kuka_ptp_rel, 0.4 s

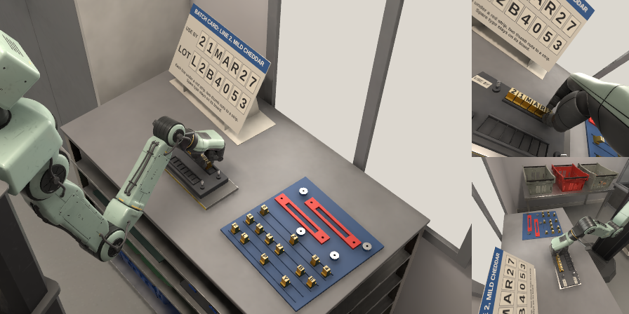R joints 11 11 114 -12 -87 16, 613 -125 845, 3 -2 -100, 87 -50 4, 1, tips 20 42 149, 21 70 150, 8 54 76, -13 52 67. Torso joints 587. Camera -517 -743 2249, 62 28 -73, 42 -91 0

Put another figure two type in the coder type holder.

PTP_REL {A1 -0.01, A2 0.07, A3 0.04, A4 -0.01, A5 -0.11, A6 -0.01}
GRIP(2.2)
SET_thumb({thumb_x -1.0, thumb_y -11.9, thumb_z 3.2})
SET_index({index_x -2.0, index_y 11.6, index_z 3.1})
